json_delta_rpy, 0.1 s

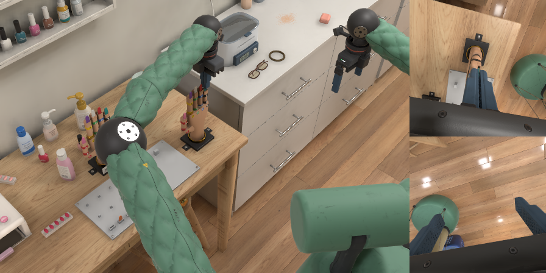R 464 -630 267, 0 0 -100, 0 -100 0, 110. L 779 -316 233, 1 0 -100, -100 -6 -1, 1. Base. Camera -106 528 1313, 49 -47 -74, -68 -73 1

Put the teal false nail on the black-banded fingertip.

{"left": {"position": {"x": -0.1, "y": 0.0, "z": -2.6}, "grip": 0.00}}
